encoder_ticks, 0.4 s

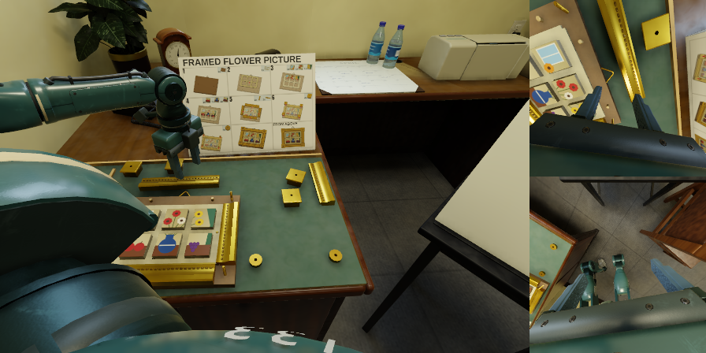R joints 116 50 -93 117 -67 97 -112, 373 -185 1047, 0 0 -100, 0 -100 0, 110. L joints 64 90 -74 101 88 -81 110, 365 500 854, 0 1 -100, 99 15 0, 54. Torso joints 340. Base. Head 37 43. Camera 95 50 1273, 58 44 -68, 61 -80 0
3369,2613,988,3374,1282,3155,772,110,2782,3068,1206,3198,3046,1127,3304,54,340,0,0,2048,2472,2537

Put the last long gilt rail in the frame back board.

3369,2613,988,3373,1282,3156,771,110,2744,3114,1190,3071,3089,1178,3449,54,340,0,0,2048,2470,2537
